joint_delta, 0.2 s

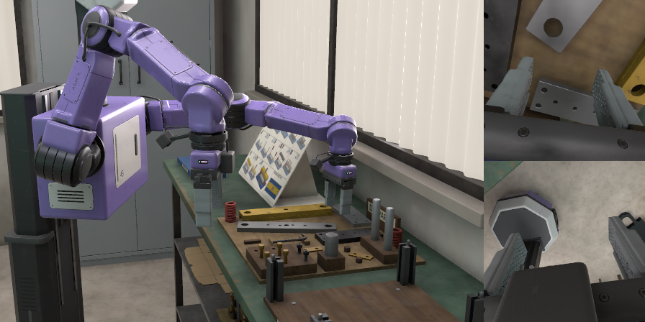R joints 165 -14 -33 111 44 -78 -18, 417 -385 1021, 0 0 -100, 0 -100 0, 94. L joints 95 19 75 47 71 103 -153, 659 193 851, -2 1 -100, -53 85 2, 66. Torso joints 658. Base. Camera 643 -1477 1404, -14 96 -25, 99 15 0

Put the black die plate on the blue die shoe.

R500500500500500499501500 L487453501424505492452500 B500500500
